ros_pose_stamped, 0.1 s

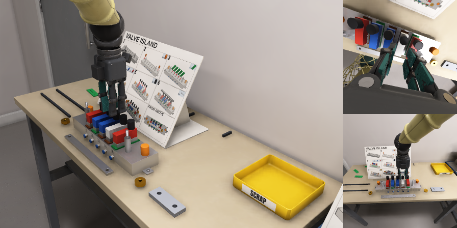R 644 -154 150, 0 1 -100, 17 -99 -1, 28. Camera 322 -997 570, 47 76 -45, 85 -52 0
pose: {position: {x: 0.6439, y: -0.1542, z: 0.1500}, orientation: {x: -0.996, y: -0.086, z: 0.001, w: 0.004}}
gripper: {position: 0.0276}

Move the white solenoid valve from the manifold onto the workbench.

pose: {position: {x: 0.6455, y: -0.1543, z: 0.1417}, orientation: {x: -0.997, y: -0.073, z: -0.003, w: 0.001}}
